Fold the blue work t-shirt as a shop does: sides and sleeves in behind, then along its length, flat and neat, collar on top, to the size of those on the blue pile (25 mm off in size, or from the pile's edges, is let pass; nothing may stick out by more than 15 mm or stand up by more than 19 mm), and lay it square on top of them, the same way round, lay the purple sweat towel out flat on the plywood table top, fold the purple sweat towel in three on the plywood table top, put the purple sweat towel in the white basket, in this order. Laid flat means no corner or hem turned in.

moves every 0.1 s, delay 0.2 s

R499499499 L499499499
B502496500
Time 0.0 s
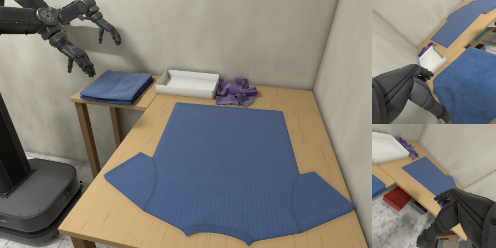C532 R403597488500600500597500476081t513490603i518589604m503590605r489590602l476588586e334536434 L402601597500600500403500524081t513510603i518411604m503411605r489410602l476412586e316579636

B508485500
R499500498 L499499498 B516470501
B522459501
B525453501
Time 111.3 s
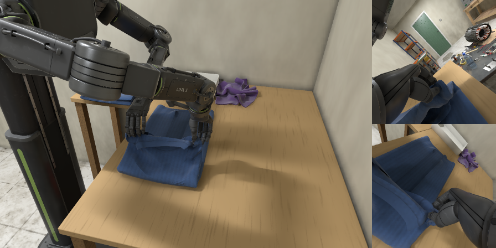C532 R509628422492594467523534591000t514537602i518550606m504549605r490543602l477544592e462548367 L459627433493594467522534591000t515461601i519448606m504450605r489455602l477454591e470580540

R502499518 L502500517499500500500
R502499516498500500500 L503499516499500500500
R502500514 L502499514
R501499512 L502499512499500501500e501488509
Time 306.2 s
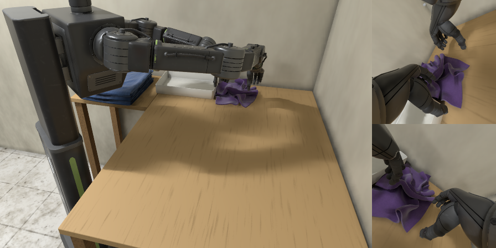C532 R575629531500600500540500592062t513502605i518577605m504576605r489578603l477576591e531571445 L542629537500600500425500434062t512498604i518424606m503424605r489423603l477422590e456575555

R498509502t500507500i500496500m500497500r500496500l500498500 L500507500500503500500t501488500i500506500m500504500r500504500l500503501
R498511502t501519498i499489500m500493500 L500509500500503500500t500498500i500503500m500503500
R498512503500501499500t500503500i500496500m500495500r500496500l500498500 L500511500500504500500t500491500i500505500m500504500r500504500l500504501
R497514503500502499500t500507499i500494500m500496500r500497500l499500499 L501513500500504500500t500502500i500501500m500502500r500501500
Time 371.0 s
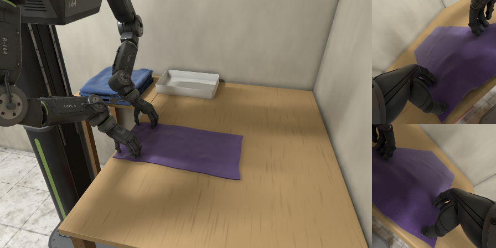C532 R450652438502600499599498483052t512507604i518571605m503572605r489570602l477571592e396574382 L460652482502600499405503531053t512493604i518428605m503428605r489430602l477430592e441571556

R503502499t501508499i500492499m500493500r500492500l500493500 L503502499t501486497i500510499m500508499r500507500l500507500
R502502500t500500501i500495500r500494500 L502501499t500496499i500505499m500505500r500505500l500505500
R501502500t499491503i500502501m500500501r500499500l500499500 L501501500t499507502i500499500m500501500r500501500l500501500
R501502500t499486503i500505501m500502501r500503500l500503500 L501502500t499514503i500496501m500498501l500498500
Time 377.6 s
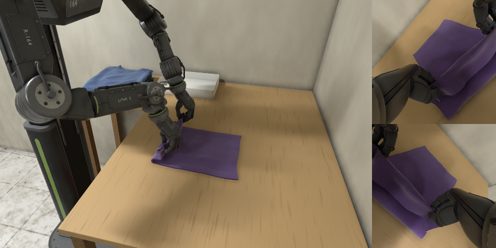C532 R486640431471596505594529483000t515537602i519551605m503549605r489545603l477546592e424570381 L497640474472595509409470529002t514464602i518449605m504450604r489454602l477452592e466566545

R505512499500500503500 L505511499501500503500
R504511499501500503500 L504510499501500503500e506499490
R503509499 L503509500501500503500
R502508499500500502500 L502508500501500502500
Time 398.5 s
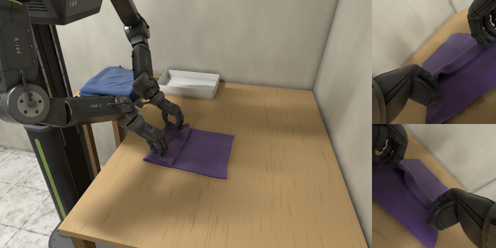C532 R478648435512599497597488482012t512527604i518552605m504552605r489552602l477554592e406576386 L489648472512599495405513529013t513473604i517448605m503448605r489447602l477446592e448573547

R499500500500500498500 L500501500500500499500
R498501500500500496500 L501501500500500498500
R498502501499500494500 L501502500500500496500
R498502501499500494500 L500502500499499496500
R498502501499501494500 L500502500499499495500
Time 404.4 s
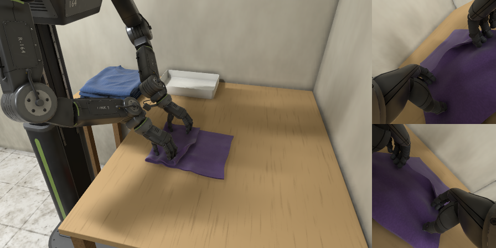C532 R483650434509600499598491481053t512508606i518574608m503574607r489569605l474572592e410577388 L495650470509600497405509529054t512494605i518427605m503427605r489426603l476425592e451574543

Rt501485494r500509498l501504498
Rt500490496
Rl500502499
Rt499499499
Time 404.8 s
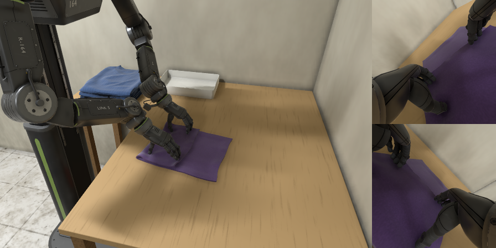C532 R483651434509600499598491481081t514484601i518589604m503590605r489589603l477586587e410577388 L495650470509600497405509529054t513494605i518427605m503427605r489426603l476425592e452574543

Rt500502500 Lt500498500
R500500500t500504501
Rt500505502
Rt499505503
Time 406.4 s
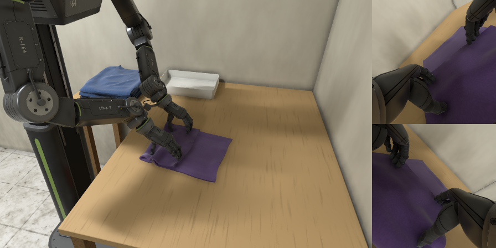C532 R484651434508600499598492481081t512490603i518589604m503590605r490590602l477588586e411577388 L495650470509600497405509529054t513494605i518427605m503427605r489426603l476425592e452574543

R504501499
R503501500
R503501500500500500500t501502501 Lt499499499
R503500500
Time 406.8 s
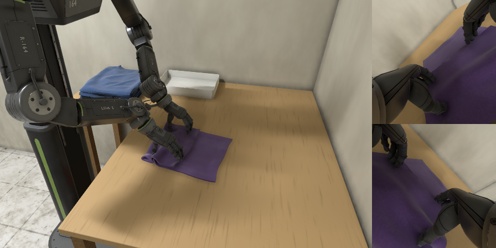C532 R485651434507600499598493481081t513491603i518589604m503590605r490590602l477588586e412576388 L495650470509600497405509529054t513494605i518427605m503427605r489426603l476425592e452574543

R504500499t501503501
R504500499 Lt499499500
hold
R502501500
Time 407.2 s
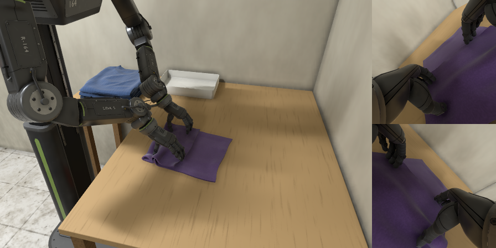C532 R486651433506600499598494481081t513490603i518589604m503590605r490590602l477588586e413576388 L495651470509600497405509529054t513494604i518427605m503427605r489426603l476426592e452574543

Re504499499 Lt500499501
Rt501504501
R500500500500500500500
Rt501505501
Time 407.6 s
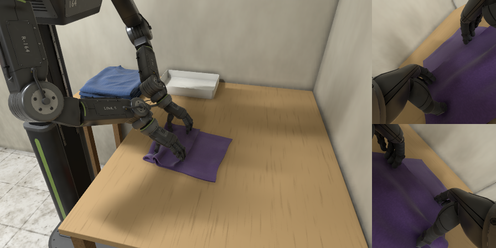C532 R487651433506600499598494481081t513489603i518589604m503590605r490590602l477588586e414576389 L495650470509600497405509529054t513494604i518427605m503427605r489426603l476425592e451574543

hold
hold
Rt500504501
hold
Rt500504501
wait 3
Rt500503500
Rt500502500
hold
R500499500500500499500
R499495500500500497500
R498491500499500495500
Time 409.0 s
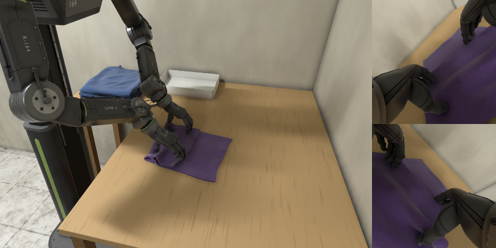C532 R487651433506600499598494481081t513492603i518589604m503590605r490590602l477588586e415576388 L495650470509600497405509529054t513494605i518427605m503427605r489426603l476425592e452574543

R497489500499500494500
R497489500499500495500t500502501i500498501m500497500r500498500l500499501
R496491500499501496500t500499501
R495493501t499501501i500496501m500495500r500496500l500497502
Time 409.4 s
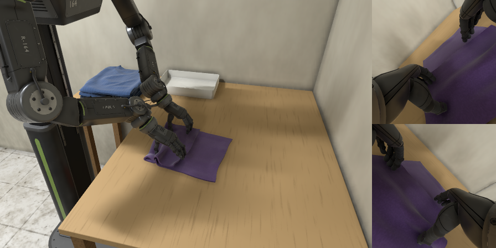C532 R487649433510600498598490481081t513493603i518589604m503590605r490590602l477588586e413576387 L495650470509600497405509529055t513494605i518427605m503427605r489426603l476425592e452574543

R494495500
R493496500500501499500t500504500i500496500m500496500l500499501
R493497499t500505501i500498501m500499501r500494500l500496502
R493498499t500501500i500499500m500499500r500497500l500498501
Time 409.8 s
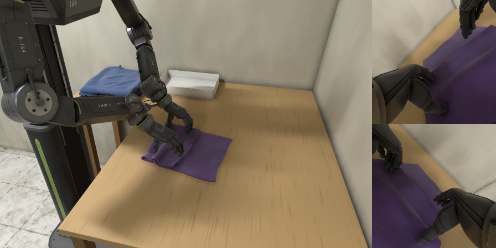C532 R486646433513599497597487481079t513494604i518585605m503585605r490586602l477585587e411576387 L495650470509600497405509529054t513494605i518427605m503427605r489426603l476426592e452574543

R493498500t500501500i500499500m500499500r500496500l500496502
R493499500500501499500t500507501i500495501m500497500r500496500l500497501
R493500500500501500500t500502500i500502499m500497500r500498500
R493501499500501501500t500503499i500499498m500495500r500496500l500497501
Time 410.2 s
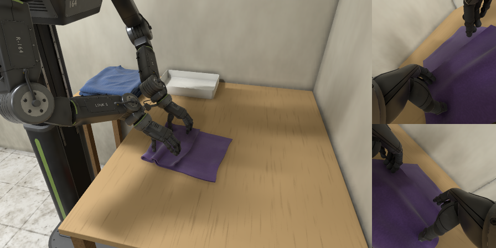C532 R484645433514599497597486480073t513497605i518582606m503583605r490582602l477581589e409576386 L495650470509600497405509529054t513494605i518427605m503427605r489426603l476425592e452574543

R494501499501501503500t500501499i500498498m500495500r500496500
R495501499501502503500t500503499m500495500l500496502
R495501500501502503500t500505500i500499499m500495500r500496500
R495501500501502503500t500506500i500496500m500495500r500496500l500495501
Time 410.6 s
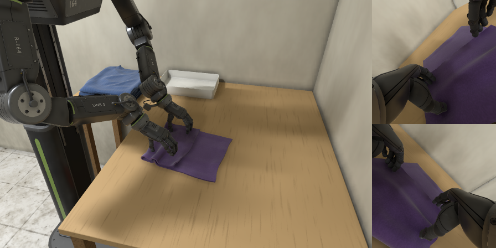C532 R482646433513599497597487479064t513501604i518577606m503579605r490577602l477578591e408576385 L495650470509600497405509529054t513494605i518427605m503427605r489426603l476425592e452574543

R495501500501501503500t500506500i500495500m500495500r500496500 Lt500499499
R496501500500501503500t500504500m500496500r500496500
R497502500500501502500t500504500i500499500m500499500
R498502500500501502500t500510500i500496500m500497500
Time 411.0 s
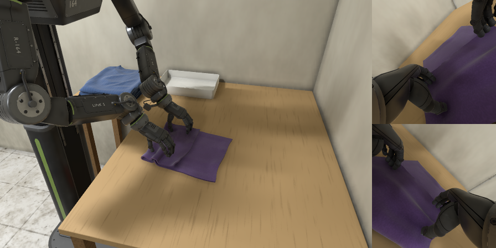C532 R480646433509600498597491476053t513507604i518573605m504573605r490573602l477572592e407576385 L495650470509600497405509529054t513494604i518427605m503427605r489426603l476425592e452574543

R499503500t500500501i500498500m500499500
R499503500501501502500t500498500i500499500 Lt500499501
R500504500
R500504500500501501500
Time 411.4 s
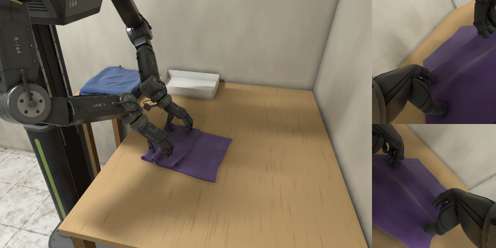C532 R479647433506600498597493475043t513514605i518569605m504570605r490570602l477572592e408576386 L495651470509600497405509529055t513494604i518427605m503427605r489426603l476425592e451574543

R500504500500501501500
R500504500
R499504500
R499504500
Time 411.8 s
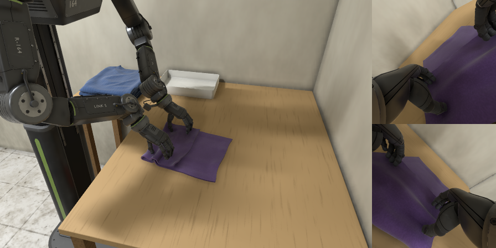C532 R480648433505600499597495474048t513509604i518570605m504570605r490570602l477572592e408576387 L495650470509600497405509529054t512494604i518427605m503427605r489426603l476425592e452574543

R499504500
R499504500
R499505500
R499504500
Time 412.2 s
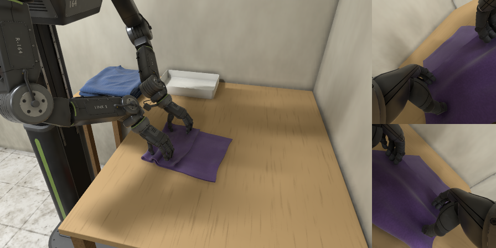C532 R480650433504600499596495474048t513509604i518570605m504570605r490570602l477572592e408576387 L495650470509600497405509529054t512494604i518427605m503427605r489426603l476426592e452574543

R500503500
hold
hold
R500502500500500501500
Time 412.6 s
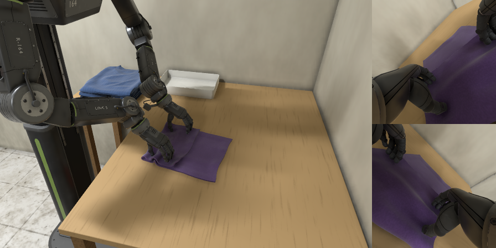C532 R480651433504600499596496474048t513509604i518570605m504570605r490570602l477572592e408577388 L495650470509600497405509529054t513494604i518427605m503427605r489426603l476425592e452574543

R500502500500500503500
hold
Rt500497501i500503500m500503501r500503500l500503500
R500502500t500490500i500510499m499510500r500509500l500507498
R502502499t500482499i500517499m499518499r500513500l500511496
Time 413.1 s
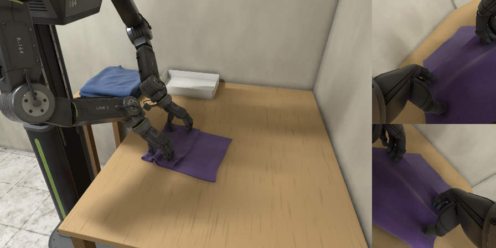C532 R480651433502600499597498474048t512509604i518570605m504570605r490570602l477572592e409577388 L495650470509600497405509529054t513494605i518427605m503427605r489426603l476425592e452574543

R502502499t501476496i500519498m499525498r500517500l500511495 Lt500500501
R503502499t501478494i500516497m500522497
R503502499t501484493i501512495m500517497l499506497e505499499
R503502499t501490495i500506497m501509498l499503498 Lt500500499
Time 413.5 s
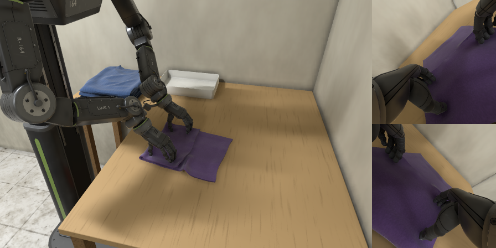C532 R481651432502600499597498474076t512496604i517585605m503585605r490583603l477581589e410577388 L495650470509600497405509529054t513494605i518427605m503427605r489426603l476425592e452574543

R502501499t501495497i500502498m501504499 Lt500500499
R503500499t502501501i500497502m501500501r500501499l500501499
R504500499t502504502i500495503m500497501
R504500499t502507503i500494503m500495502
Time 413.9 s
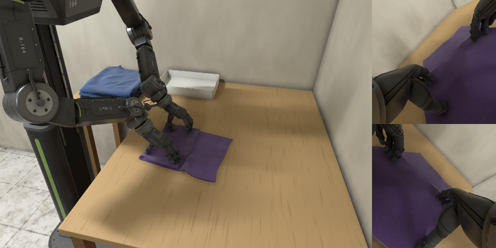C532 R482652432502600499597498474081t513481599i518595601m503600603r490589603l477586587e411576388 L495650470509600497405509529055t512494605i518427605m503427605r489426603l476425592e452574543

R504500499t502508503i500495502m500494502
R503500499t500509503m500494501
R503501499t499509503i500498501m500494501
R503501499t499509503m500494501
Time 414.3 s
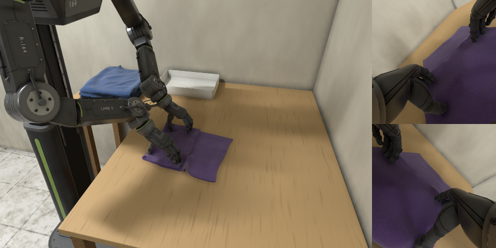C532 R483651432502600499597498474081t516486601i518590604m503596604r490590602l477585587e412576388 L495650470509600497405509529055t513494604i518427605m503427605r489426603l476425592e452574543

R502501499t499508502m500495501
Rt499508502m500495501
Rt498507501
hold
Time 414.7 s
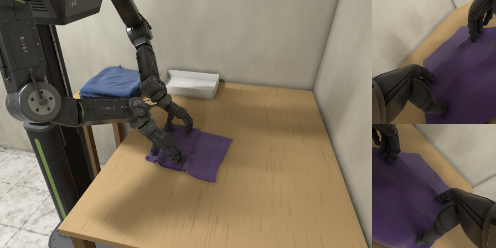C532 R484651431502600499597498474081t515492604i518588605m503591605r490590602l477585587e413576388 L495650470509600497405509529054t513494604i518427605m503427605r489426603l476425592e452574543

Rt498504500i500501499
Rt499501500i500502499
Rt499500499m500497501
Rt499498499 Lt500500501
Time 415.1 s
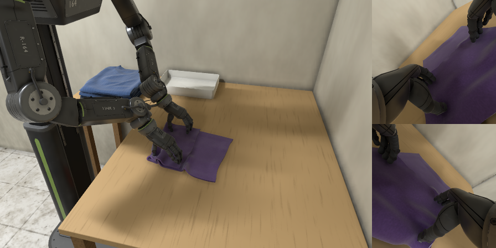C532 R484651431502600499597498474080t513496604i518587605m503590605r490590602l477586587e413576388 L495650470509600497405509529054t513494604i518427605m503427605r489426603l476425592e452574543

Ri500504499
Ri500505498
Ri500505498
hold
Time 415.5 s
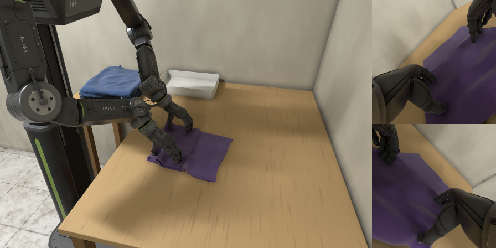C532 R485651431502600499597498474081t513494603i518586605m503589605r490590602l477586587e413576388 L495650470509600497405509529054t513494605i518427605m503427605r489426603l476425592e452574543

Ri500503499
Ri500501500 Lt500500499
hold
Rm501498500
R498501500500500500500i500499500
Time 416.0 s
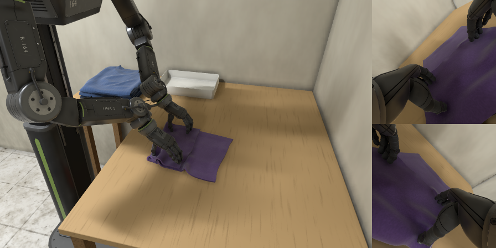C532 R485651431502600499597498474081t513494603i518592603m503589605r490590602l477586587e413576388 L495650470509600497405509529054t512494605i518427605m503427605r489426603l476425592e452574543

R498501500500499498500
R497500500500499497500i500498501 L499500500500500498500
R497500501499499496500 L498500500
R496499501499499496500 L498500500500500498500
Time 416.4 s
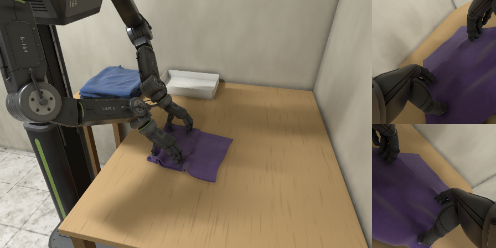C532 R485651431503600499597497474081t513493603i518591603m504589605r490590602l477587586e413576388 L495650470509600497405509529055t512495604i518427605m503427605r489426603l476425592e452574543

R496499501499499496500m500500501 L498500501500500498500
R495499501499499496500 L498500501500500498500
R495499501499499495500m499501500 L498500501500500497500t501500501
R495499501499499495500m499501499 Lt501500501e501500500
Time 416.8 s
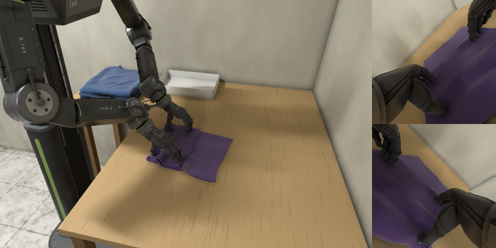C532 R484651432507600498597493475081t513494603i518589604m504588606r490590602l477587586e411577388 L495650470511599497405511529055t512494604i518427605m503427605r489426603l476426592e451574543

R495499501t501499500 L497501501499500498500
R495500501 L497501501
R494500502 L496501501
R493500502 L495501502500500499500
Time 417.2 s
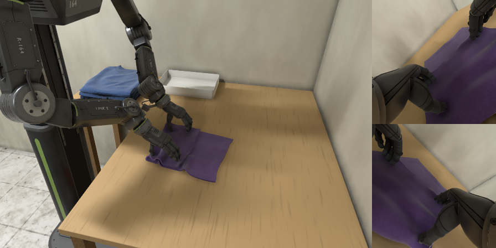C532 R483650432512599497596488476081t513494603i518589604m503589605r490590602l477587586e409577388 L495650470513599496405514529054t513493605i518427605m503427605r489426603l476426592e451574544

R492500502500499499500 L494501502
R491500502 L493501502
R490500503 L492501502500500499500t500504499
R490500503499500499500 L492501502t500505499
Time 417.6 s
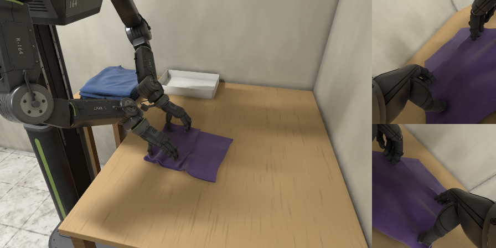C532 R481650432512599497596488477081t513494603i518589604m503589605r490590602l477587586e408577388 L494650471514599496405514529052t513491605i518427605m503427605r489426603l476426592e450574544

R490500503 L492501502
R491500502499499499500 L492501503500500499500t500506500
R491501502500499499500 L491501503
R491501502 L491500503t500505500
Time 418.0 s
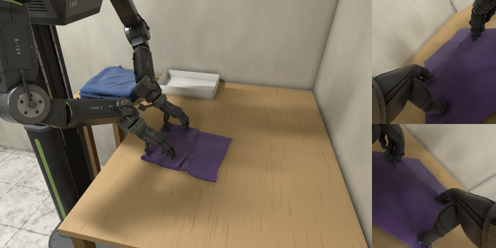C532 R479650433513599497596487477081t513494603i518589604m503589605r490590602l477587586e406577388 L492650471514599496405515529053t513493604i518427605m503427605r489426603l476426592e449574545

R491501502 L492500502
R491500502e498499499 L492501502
R491500502 L492501502t500504500
R491500502 L492501502
